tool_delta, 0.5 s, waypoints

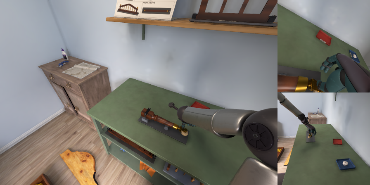R 306 614 421, 0 100 0, 80 0 60, 30, tips 16 26 124, 24 70 125, 6 71 126, -10 41 66, -21 39 59. Base. Camera 705, 0 63 78, 100 0 0

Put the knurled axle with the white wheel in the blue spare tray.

R482475500500500500502t499498500i500501500m500500500r500500500l500500499 B500500500
